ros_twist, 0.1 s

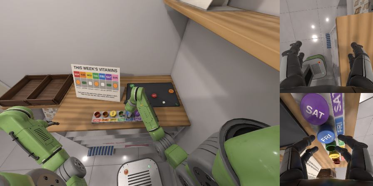R 477 14 63, 15 33 -93, -91 41 0, 59, tips 18 -37 147, 18 38 146, -18 32 146, -18 -32 146. L 383 503 113, 8 27 -96, 96 -29 0, 126, tips 18 74 147, 18 -74 147, -18 -74 147, -18 74 147. Base. Camera 109 -13 698, 64 -12 -76, -19 -98 0

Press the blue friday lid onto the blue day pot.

right_twist: {linear: {x: 0.003, y: -0.001, z: 0.032}, angular: {x: 0.00, y: 0.00, z: 0.00}}
right_gripper: {position: 0.058}
right_thumb: {thumb_x: 0.000, thumb_y: 0.000, thumb_z: 0.000}
right_index: {index_x: 0.000, index_y: 0.000, index_z: 0.000}
right_middle: {middle_x: 0.000, middle_y: 0.000, middle_z: 0.000}
right_ring: {ring_x: 0.000, ring_y: 0.000, ring_z: 0.000}
left_twist: {linear: {x: 0.000, y: 0.000, z: 0.000}, angular: {x: 0.00, y: 0.00, z: 0.00}}
left_gripper: {position: 0.126}
left_thumb: {thumb_x: 0.000, thumb_y: 0.000, thumb_z: 0.000}
left_index: {index_x: 0.000, index_y: 0.000, index_z: 0.000}
left_middle: {middle_x: 0.000, middle_y: 0.000, middle_z: 0.000}
left_ring: {ring_x: 0.000, ring_y: 0.000, ring_z: 0.000}
cmd_vel: {linear: {x: 0.000, y: 0.000}, angular: {z: 0.00}}
